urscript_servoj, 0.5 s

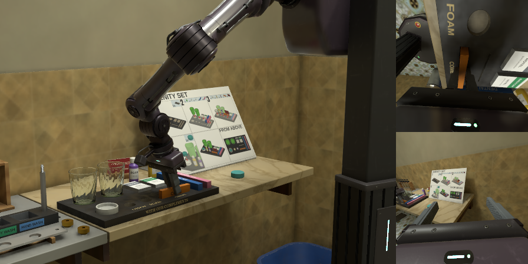R joints -27 80 -45 82 65 52 -95, 358 -407 1039, 70 71 -7, 71 -70 -3, 110. L joints -33 53 5 93 -57 -12 -2, 270 382 837, 10 -32 -94, 95 31 0, 13. Torso joints 901. Base. Camera -1122 1030 1290, 87 -45 -18, -46 -89 0
servoj([-0.4724, 1.3983, -0.7809, 1.4254, 1.1299, 0.9095, -1.6530]) # right
rq_move(0) # right
servoj([-0.5838, 0.9323, 0.0793, 1.6171, -0.9929, -0.2015, -0.0287]) # left
rq_move(224) # left
set_torso([0.901])
set_base([0.000, 0.000, 0.0000])

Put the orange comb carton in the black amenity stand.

servoj([-0.4716, 1.3986, -0.7811, 1.4261, 1.1285, 0.9089, -1.6539]) # right
servoj([-0.5728, 0.9271, 0.0744, 1.5842, -0.9966, -0.1626, -0.0521]) # left
rq_move(229) # left
set_base([0.000, 0.000, 0.0001])
